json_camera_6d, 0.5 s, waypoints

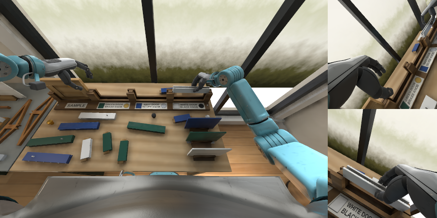R 176 -120 629, -33 50 80, 0 -85 53, 14, tips 15 31 124, 24 60 125, 7 60 125. L -338 -117 463, 8 39 92, -37 87 -33, 48, tips 15 -15 124, 24 -78 126, 6 -78 125. Base. Head 0 56. Camera 571, 0 -56 -83
{"right": {"position": [0.176, -0.120, 0.629], "rotation": [-0.943, -0.174, -0.285, -0.003, -0.850, 0.527], "gripper": 0.014, "thumb": [0.015, 0.031, 0.124], "index": [0.024, 0.060, 0.125], "middle": [0.007, 0.060, 0.125]}, "left": {"position": [-0.338, -0.117, 0.463], "rotation": [0.927, 0.312, -0.209, -0.368, 0.868, -0.333], "gripper": 0.048, "thumb": [0.015, -0.015, 0.124], "index": [0.024, -0.078, 0.126], "middle": [0.006, -0.078, 0.125]}, "base": [0.000, 0.000, 0.000], "head": [0.000, 0.978]}

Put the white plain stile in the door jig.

{"right": {"position": [0.175, -0.118, 0.633], "rotation": [-0.953, -0.158, -0.259, -0.003, -0.850, 0.527], "gripper": 0.000, "thumb": [0.017, 0.051, 0.116], "index": [0.022, 0.050, 0.121], "middle": [0.005, 0.050, 0.120]}, "left": {"position": [-0.338, -0.117, 0.463], "rotation": [0.927, 0.312, -0.209, -0.368, 0.868, -0.333], "gripper": 0.048, "thumb": [0.015, -0.015, 0.124], "index": [0.024, -0.078, 0.126], "middle": [0.006, -0.079, 0.125]}, "base": [0.000, 0.000, 0.000], "head": [0.000, 0.978]}
